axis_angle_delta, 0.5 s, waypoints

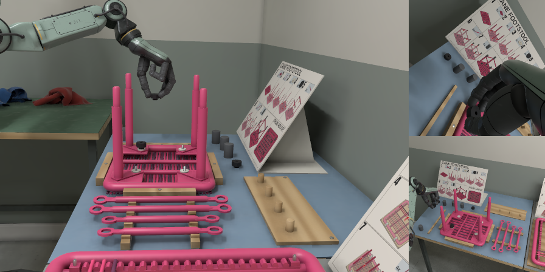R 472 224 172, 7 -24 -97, 96 29 0, 18, tips 20 37 149, 31 72 150, 8 76 150, -13 52 67. Base. Camera 834 -947 372, -16 95 -27, 98 18 3

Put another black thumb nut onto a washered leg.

position: 2.8 -10.6 4.7; rotation: -0.92 -0.04 0.38 0.6; gripper: 0.3; thumb: 0.1 1.1 -0.3; index: -0.2 -0.4 -0.2; middle: -0.1 -0.6 -0.2; ring: -0.1 0.0 0.1
base: 0.0 0.0 0.0
